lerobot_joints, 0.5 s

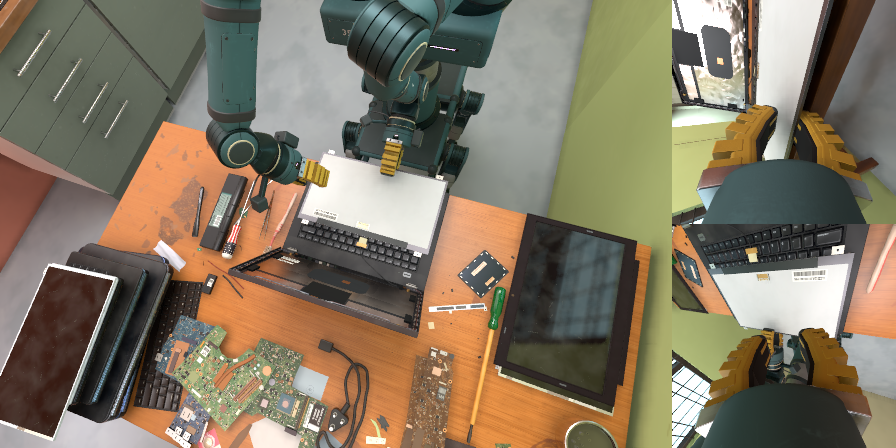R joints -25 58 -37 96 44 57 147, 543 -78 936, -21 42 -88, 0 -90 -43, 34. L joints -22 91 -7 129 26 -101 93, 420 46 793, 92 2 -39, -39 -1 -92, 17. Torso joints 165. Camera 793 172 1590, -25 -24 -94, -34 93 -15
{"right_j1.pos": -25.4, "right_j2.pos": 57.5, "right_j3.pos": -36.8, "right_j4.pos": 95.6, "right_j5.pos": 44.5, "right_j6.pos": 56.7, "right_j7.pos": 146.8, "right_grip.pos": 39, "left_j1.pos": -21.9, "left_j2.pos": 90.5, "left_j3.pos": -7.2, "left_j4.pos": 129.3, "left_j5.pos": 26.1, "left_j6.pos": -101.0, "left_j7.pos": 93.3, "left_grip.pos": 20, "t1.pos": 165.1}

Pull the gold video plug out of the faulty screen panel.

{"right_j1.pos": -25.4, "right_j2.pos": 57.5, "right_j3.pos": -36.8, "right_j4.pos": 95.5, "right_j5.pos": 44.5, "right_j6.pos": 56.7, "right_j7.pos": 146.8, "right_grip.pos": 37, "left_j1.pos": -21.8, "left_j2.pos": 90.3, "left_j3.pos": -7.2, "left_j4.pos": 129.3, "left_j5.pos": 26.0, "left_j6.pos": -100.6, "left_j7.pos": 93.3, "left_grip.pos": 17, "t1.pos": 165.2}
